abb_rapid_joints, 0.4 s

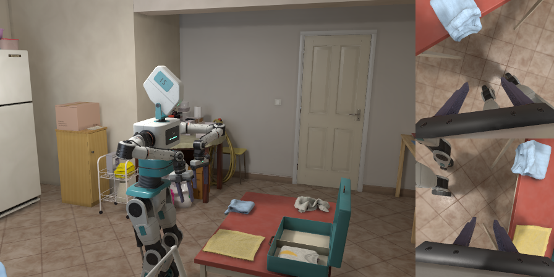R joints 113 76 -126 135 75 -67 -28, 363 -283 131, 21 7 -98, 98 -2 21, 50. L joints 89 20 -101 121 81 -80 81, 323 28 116, 5 -2 -100, -35 -94 0, 95. Torso joints 387. Base. Camera 1135 -2086 895, -33 92 -21, 94 34 0
T_ROB_R: MoveAbsJ [112.6,75.8,-125.7,135.0,75.3,-67.0,-28.3], vmax, fine, tool0;
T_ROB_R: g_MoveTo 50.4;
T_ROB_L: MoveAbsJ [89.3,19.8,-100.7,120.6,80.6,-80.4,81.3], vmax, fine, tool0;
T_ROB_L: g_MoveTo 94.5;
Set_torso [386.8];
Set_base [0.0,0.0,0.0];

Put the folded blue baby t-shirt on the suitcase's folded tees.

T_ROB_R: MoveAbsJ [111.6,75.3,-125.8,135.8,73.1,-65.8,-26.3], vmax, fine, tool0;
T_ROB_R: g_MoveTo 54.4;
T_ROB_L: MoveAbsJ [89.6,19.8,-101.6,121.5,78.9,-80.6,79.6], vmax, fine, tool0;
Set_base [-0.4,0.0,0.0];
